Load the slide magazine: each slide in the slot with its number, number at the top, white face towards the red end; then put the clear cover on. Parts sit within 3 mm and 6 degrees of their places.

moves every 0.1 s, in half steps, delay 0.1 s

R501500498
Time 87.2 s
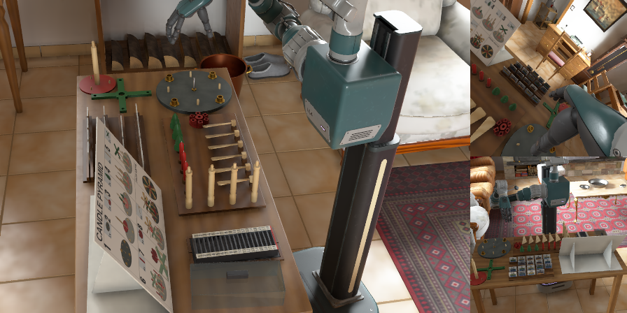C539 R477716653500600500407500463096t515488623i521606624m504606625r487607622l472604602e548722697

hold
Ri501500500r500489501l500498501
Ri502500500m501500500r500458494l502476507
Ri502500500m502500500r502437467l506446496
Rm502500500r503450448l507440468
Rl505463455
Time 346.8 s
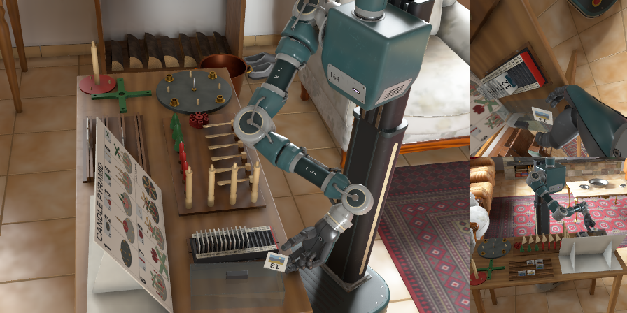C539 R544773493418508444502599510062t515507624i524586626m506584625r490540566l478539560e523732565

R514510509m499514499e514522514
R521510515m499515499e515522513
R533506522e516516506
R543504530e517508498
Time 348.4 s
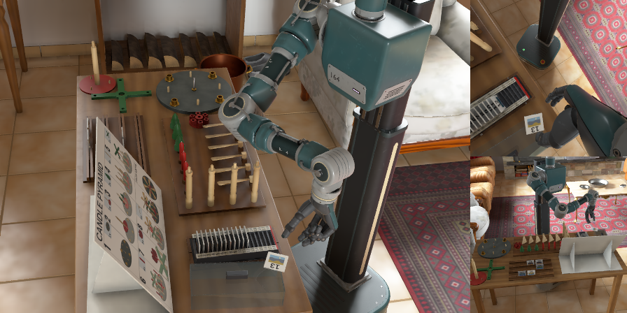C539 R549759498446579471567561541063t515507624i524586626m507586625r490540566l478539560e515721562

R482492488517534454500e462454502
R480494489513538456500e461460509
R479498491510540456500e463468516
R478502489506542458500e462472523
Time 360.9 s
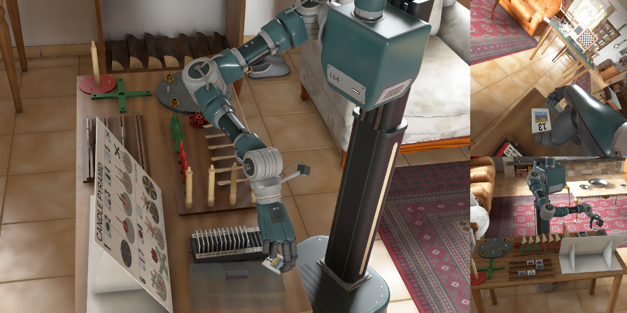C539 R540767490499600496544496410064t515507625i524586626m506586626r490540566l478540559e490711586

R502500501507440501500
R503500500506448499500
R503500500503458500500
R504500501503472500500
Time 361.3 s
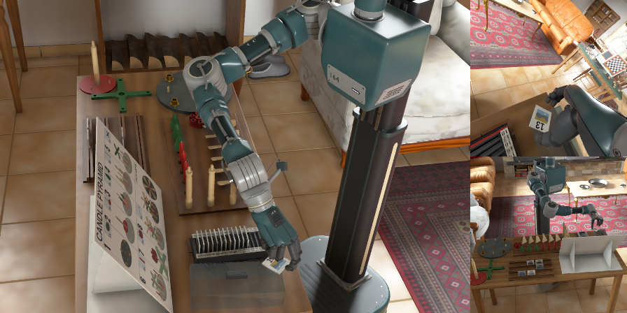C539 R540767490500600499575500434064t515507625i524586626m506586626r490540566l478540559e491707581

R503500503502484501500
hold
hold
hold
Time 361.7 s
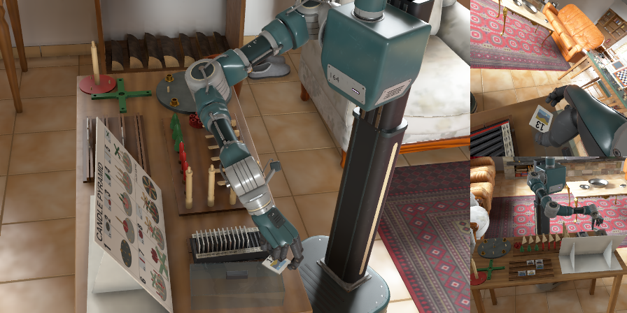C539 R540767490500600500582500442064t515507625i524586626m506586626r490540566l478540559e492708579

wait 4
R504500498
hold
hold
hold
R503508503500502500500
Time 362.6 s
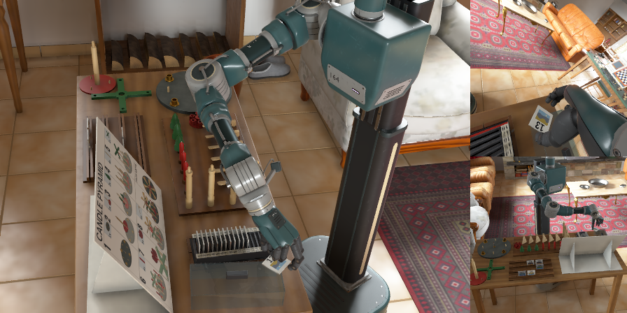C539 R540767490500600500582500442064t515507625i524586626m506586626r490540566l478540559e492708578

R506518502e503504500
R506524502500502500500
R504520501
R502516501
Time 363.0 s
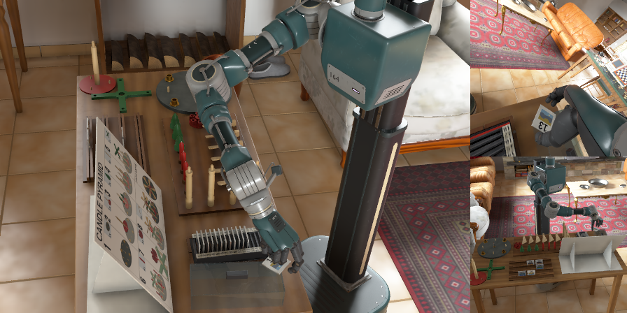C539 R541771490500600500581500441064t515507625i524586626m506586626r490540566l478540559e493708578

R502510501
hold
hold
hold
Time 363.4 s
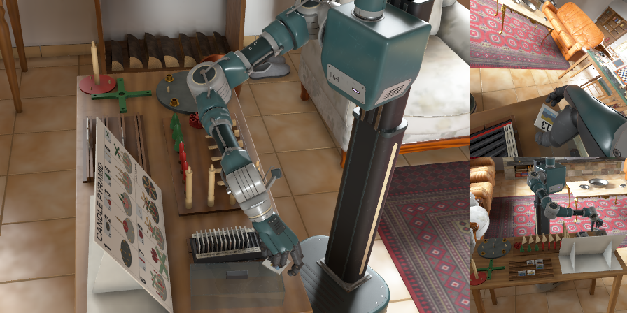C539 R541773490500600500581500441064t515507625i524586626m506586626r490540566l478540559e493710579

Rt500503500i500495500m501495500
hold
Rt500503500i500495500m500495500
Rt500503500i500495500m500494500
Rt500503500i500495500m500494500
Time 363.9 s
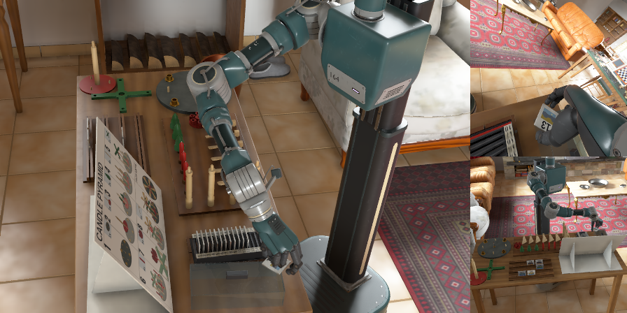C539 R541773490500600500581500441055t515510625i524580626m506581626r490540566l478540559e493710579

Rt500503500i500495500m500494500
Rt500504500i500495500m500494500
Rt500499500i500494500m500494500
Rt500502499i500499499m500499499
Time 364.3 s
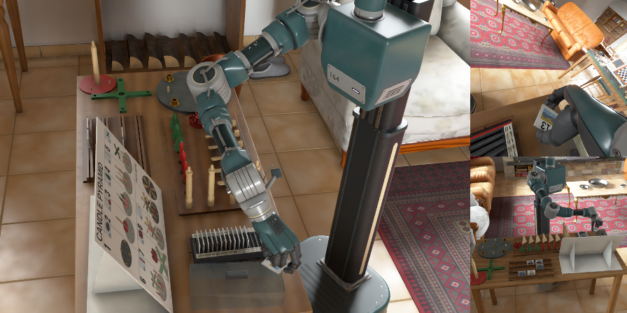C539 R541773490500600500581500441048t515512625i524575626m506574626r490540566l478540559e493710579

Rt500508499i500499499m500498498r500500498l501500499
Rt501511499i500499500r500500497l501500497
Ri499497500m500496499r500500497
Rt500508500i499495500r500500497l500500498
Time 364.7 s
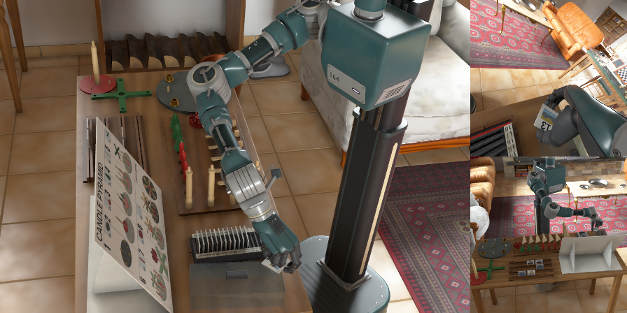C539 R541773490500600500581500441047t515513624i524575625m507575625r490540564l479540557e493710579

Rr500500497l500500498
Rr500500497l500500498
hold
Ri500497499r500501498l500501498
hold
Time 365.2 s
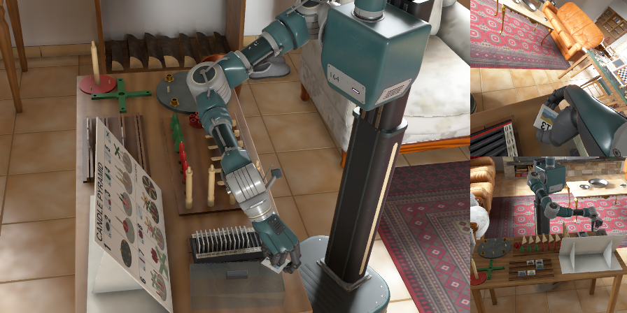C539 R541773490500600500581500441046t515513625i523574626m507574625r490540560l479540554e493710579

hold
Rr500501499l500501499
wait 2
R503496500t501508499r500501499
R503492500
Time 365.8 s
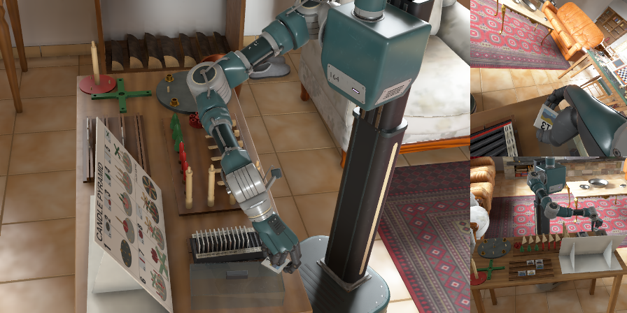C539 R541773490500600500581500441046t515513625i524574625m507574625r490541558l478542552e493710579

R501488498
R501486498500502500500
R503488500498512499500
R503490500497524500500
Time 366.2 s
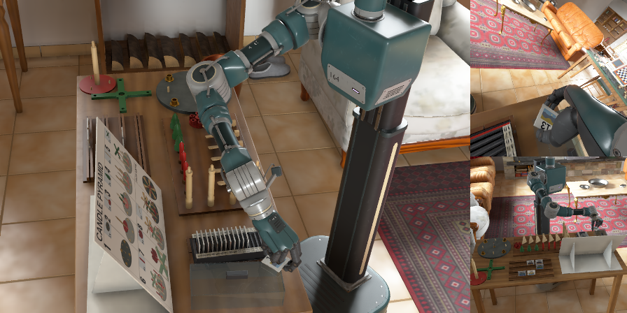C539 R540771490500600500580500441046t515513624i524574625m507574625r490542557l478542552e493709578

R503496500496540502500
R503498497494554501500
R504502498493562499500
R504502498493564499500
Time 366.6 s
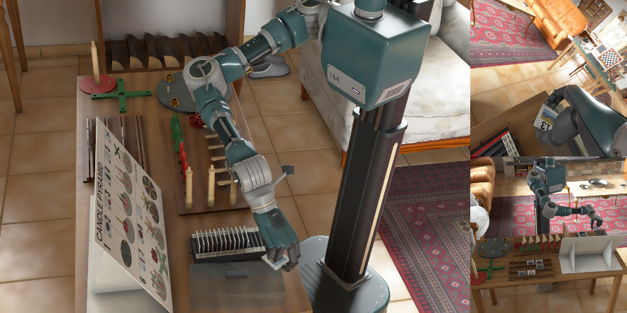C539 R540770490499600498562499421046t515513624i524574625m507574625r490542557l478542552e490708582

R504502498493564499500
R504500495492566501500
R503500497492568501500
R503500497492568501500
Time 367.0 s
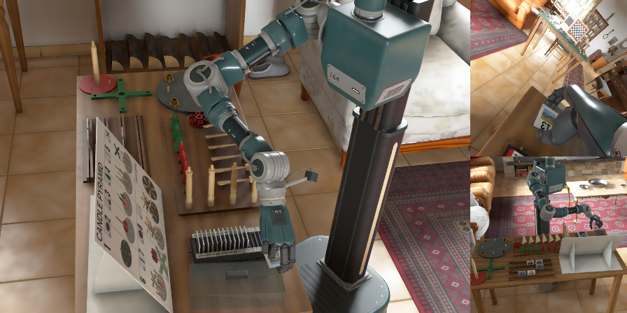C539 R541770489498600494520494402046t515513624i524574625m507574625r490542557l478542552e492715586

R503502497493566502500e541552488
R504502495493566502500
R501500496493566502500
R501502498494566501500e551536470
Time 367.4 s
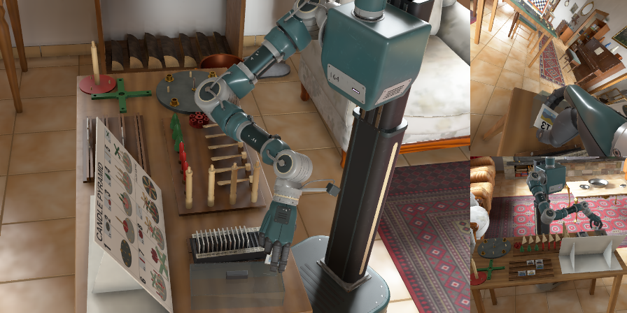C539 R540770488495599490473489404046t515513624i524574625m507574625r490542557l478542552e500726585

R501502498496556502500
R501502498496542502500
R502502501499526502500
R502500501500512500500
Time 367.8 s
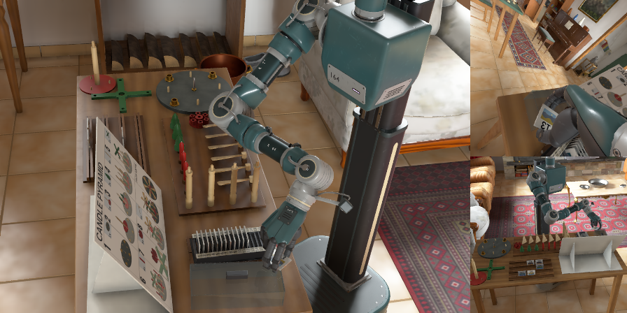C539 R540770488491599489438485423046t515513624i524574625m507574625r490542557l478542552e509733580

R502500501502504501500
hold
hold
hold
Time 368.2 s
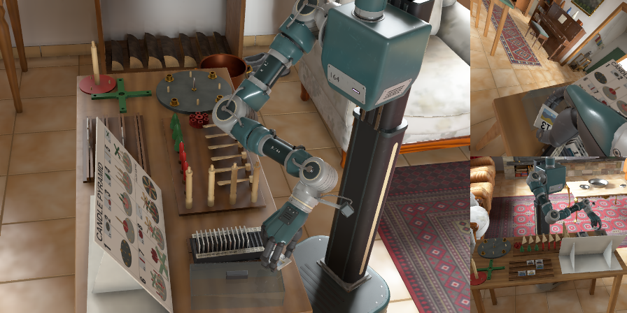C539 R540770488490599490434485427046t515513624i524574625m507574625r490542557l478542552e511733579

R503504500
R500508500
R500508500
R502506501
hold
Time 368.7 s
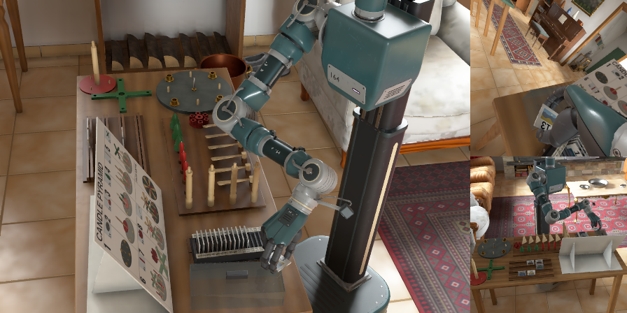C539 R539771488490599490434486427046t515513624i524574625m507574625r490542557l478542552e511734579

Rt499508500
hold
hold
Rt500504500i500498500m500498500
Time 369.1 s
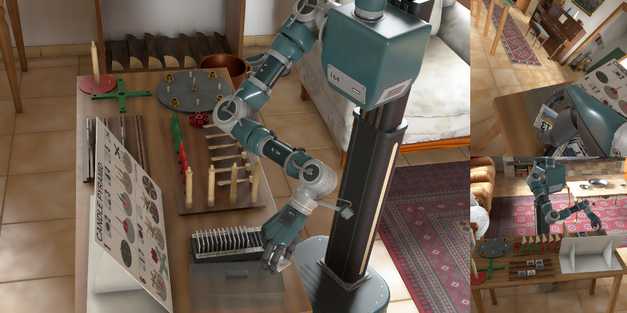C539 R540772488490599490434486427046t515513625i524574625m507574625r490542557l478542552e511734579

Rt501500500i500501500m500499500
Rt501499500m500501500
Rt501498500i500502500m500502500
Rt500498500i500502500m500503500
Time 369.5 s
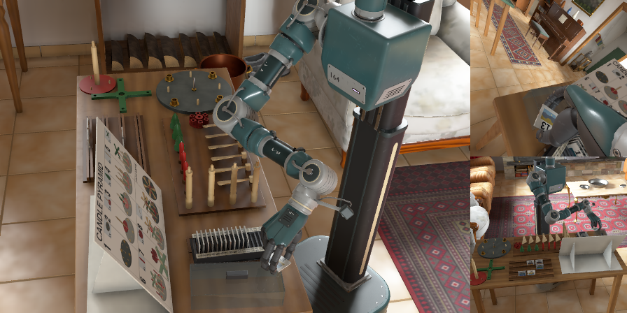C539 R540772488490599490434486427049t515511625i524575625m507575625r490542557l478542552e511734579

Rt500497500i500503500m500503500
Rt500496500i500508500m500508500r500499502l500500502
Rt500499500r500499504l501497503
Rl501498504
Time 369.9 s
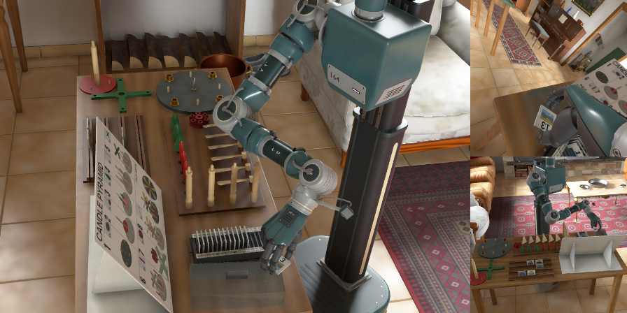C539 R540772488490599490434485427056t515508625i524579625m507580626r490542558l478542553e511734579

Rl500499502
Rr500500502l500500502
Rl500500502
Rr500500502
Rr500500502l500500502
R502496501
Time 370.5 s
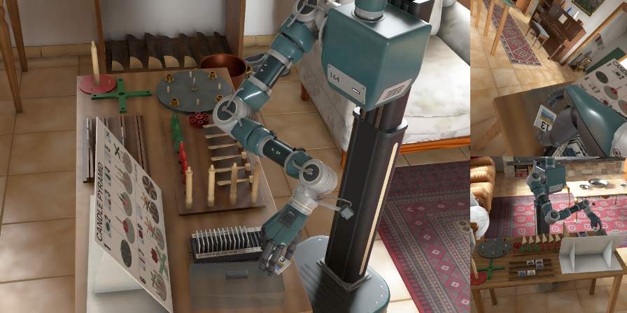C539 R540772488490599490434486427061t515509625i524584625m507584625r490541563l478539558e511734579

R502492501r500500502
R501484498l501500501
R501476498r500499501
R503472500
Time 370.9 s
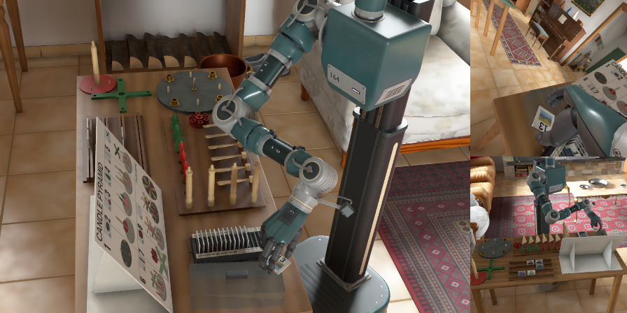C539 R540769488490599490434485427061t515509625i524584625m507584625r490541566l479539559e511734579

R502474501
R502480501
R503488500
R503494500
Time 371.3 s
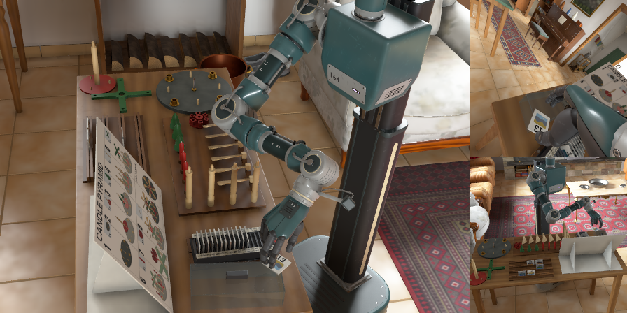C539 R540765488490599490434485426061t515509625i524584625m507584625r490540566l479539560e510732578

hold
hold
hold
R503494503500492500500t500504500i500494500m500494500e486490504
R505488507500480500500t500509500i500489500m500489500
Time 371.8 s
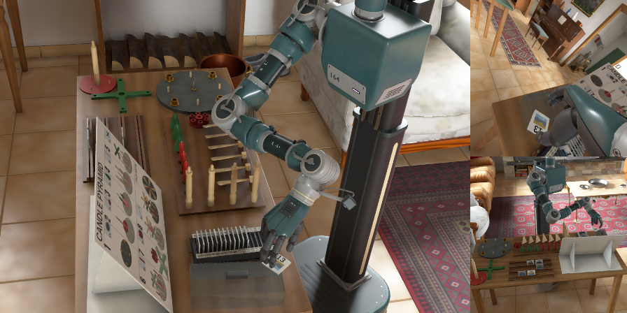C539 R540764488490599490434485426061t515509625i524584625m507584625r490540566l479539560e510732577

R506486508500466500500t500510500i500488500m500488500
R508490509500454500500t500510500i500488500m500488500
R507490511501444498500t500510500i500495500m500494500
R507492511501436498500t500502500i500499500m500499500e444462542
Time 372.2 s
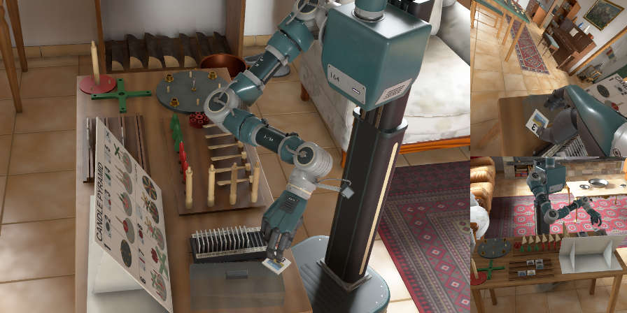C539 R541762489492599488452485414037t515519625i524571625m507571626r490540566l479539560e504729582

R507492511500432497500t500505499i499496500m499496499r500500499l500500499e444454539
R506494508500432497500i500498500m500498500r499500500l500499500e448450535
R508496509501432498500t500505499m500498499l500499500e455444523
R506496508503432500500t500508498i500498499m500497499r500501498l500501498
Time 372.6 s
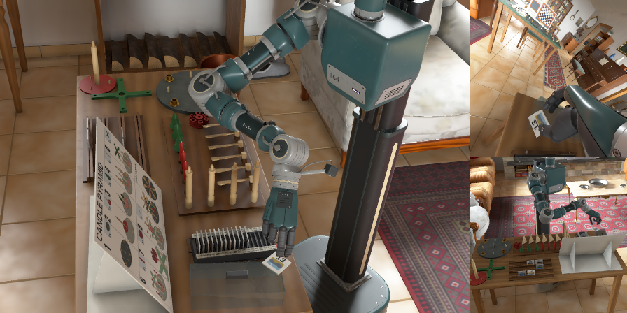C539 R542761491499599486496486401026t515525624i523566625m506566625r490540565l479539559e493720589

R508496506506432499500t500501500i499500500m500501500r500500501l500501500
R506494505509432502500i500501500m500501501r500500501l500500501
R507496504512432505500
R509496502512434507500
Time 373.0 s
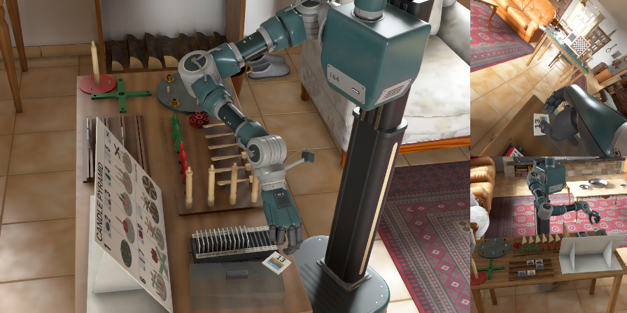C539 R544760493504599490544490411022t515529624i523566625m506566625r490540566l479539559e487706589

R512496505515434510500
R512498507514434514500
R513498506513436519500
R515500507512436520500
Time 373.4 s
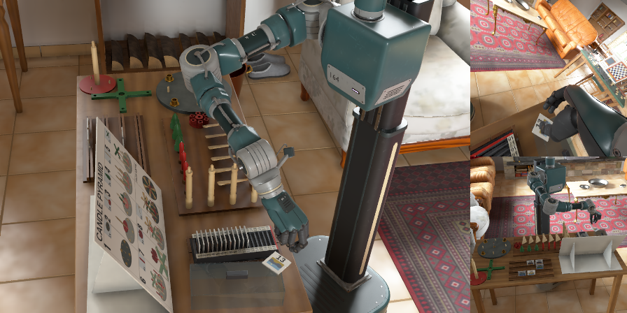C539 R545760495498600500580502440024t515528624i524567625m506567626r490540566l478539560e489699579

R515498507511436525500
R514500509508438528500
R514502509506440531500
R514504511502440533500e532496461
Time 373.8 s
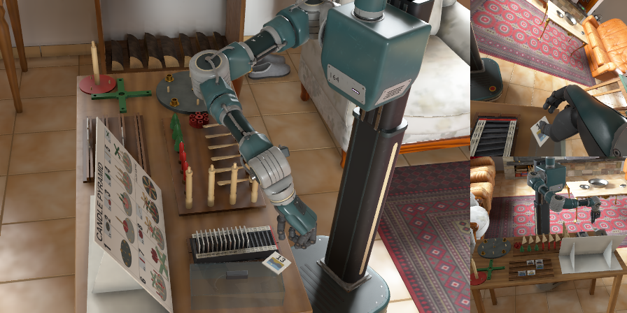C539 R547760496480598502596520482024t515528624i524567625m506567626r490540566l478539560e495695568

R513504513498440534500e530520473
R513506516495442535500e527536483
R511506515491444536500e523542491
R513508516485446537500e520546498
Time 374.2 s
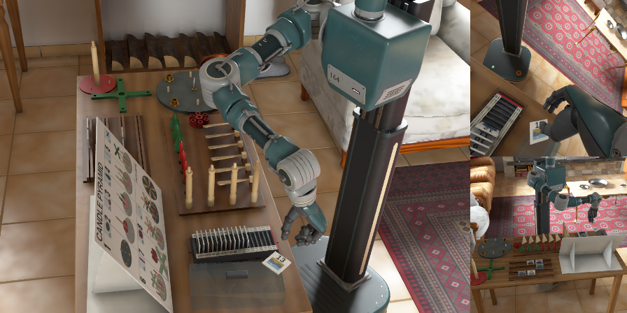C539 R548761498459590487588543522024t515528624i524567625m506567626r490540566l478539560e501698562

R513510516478448539500e515554510
R512512517474452541500e512556517
R509516518468458541500e510562526
R507520516463466542500e510568535
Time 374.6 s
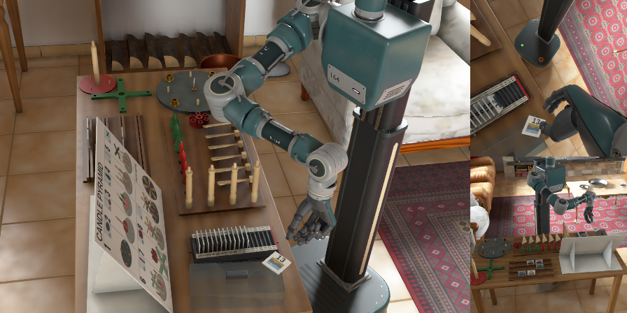C539 R550762500447573457560568542024t515528624i524567625m506567626r490540566l478539560e504709563

R509524515456478544500e521578538
R508530512453490544500e531582538
R505536507458498538500e533574535
R502538501467500527500e528556529
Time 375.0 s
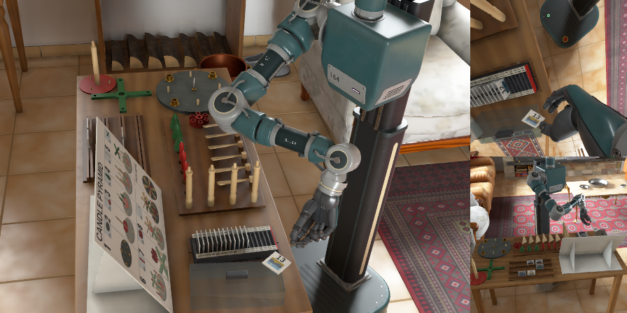C539 R550765502439538430529592525024t515528624i524567625m506567626r490540566l478539560e508724571

R498532496482500516500e516532518
R495524493492500506500
R497512495
R498506499
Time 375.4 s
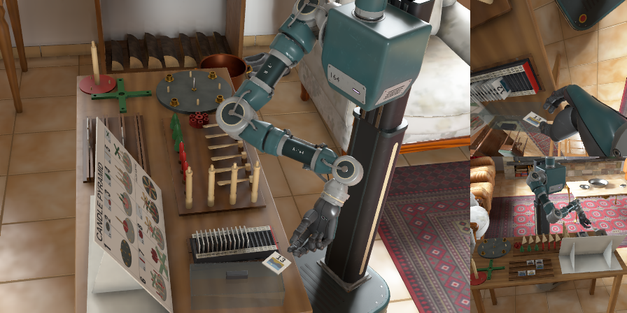C539 R550771501435518426516598510024t515528624i524567625m506567626r490540566l478539560e512732575

hold
hold
hold
R492504491t500504500i500496500m500494500
R483510483501500498500
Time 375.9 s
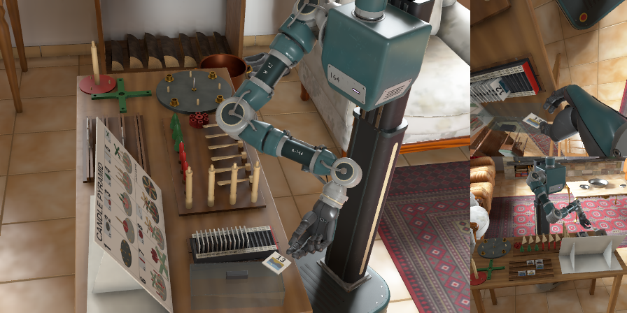C539 R549772501435518426516598510024t515528624i524567625m506567626r490540566l478539560e512732575

R479510478t500504500i500495500m500494499
R481506479t500503500i500495500m500494499
R487504481t500503500i500495500m500495500
R489504485t500503500i500495500m500496500
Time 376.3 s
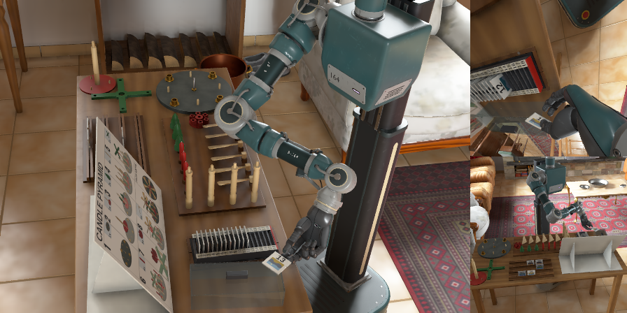C539 R545774497435519426517598510013t515532624i524561625m506559625r490540566l478539560e511731575

R495502491t500503500i500495500m500495500
R498500496t500503500i500495500m500495500
Rt499504500i500495500m500496500
Ri500495500
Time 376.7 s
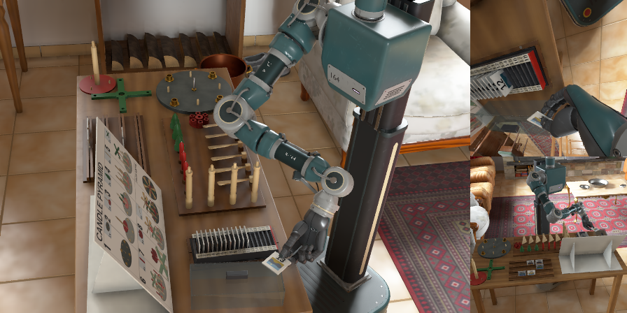C539 R544774494435519426517598510003t516536624i524555626m507553625r490540566l478539560e511730575

Rt500501499i499499499
Rt501505498i499498499m499497498r500500498l501500498
Rt501508497i499498498m499495497r500500497
Rr500500497l501500497
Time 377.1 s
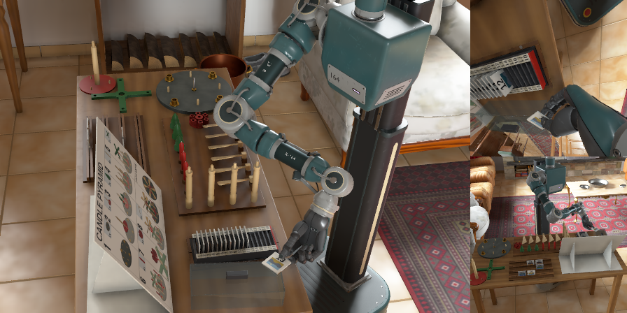C539 R544774494435519426517598510001t515536624i523552625m506552625r490540566l479539559e511730575

R502496501t501508498m500496498r500500497
R502492501r500500497l501500497
R502484501t501507498r500500497
R502476501i499497499r500500497l500500498
